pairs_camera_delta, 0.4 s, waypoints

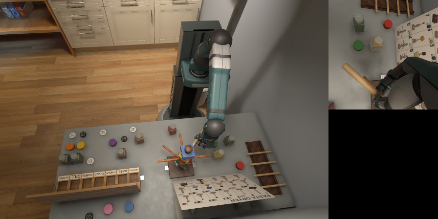R 175 155 920, -50 6 86, 62 73 31, 7, tips 14 36 124, 21 57 125, 4 58 125. Base. Camera 1115, 3 -51 -86

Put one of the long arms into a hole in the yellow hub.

position x=-3 y=+4 z=-2 rotation rx=+0.0 ry=+0.1 rz=+0.0 grip=-7 thumb thumb_x=+2 thumb_y=+17 thumb_z=-6 index index_x=-1 index_y=-11 index_z=-4 middle middle_x=+0 middle_y=-4 middle_z=-2
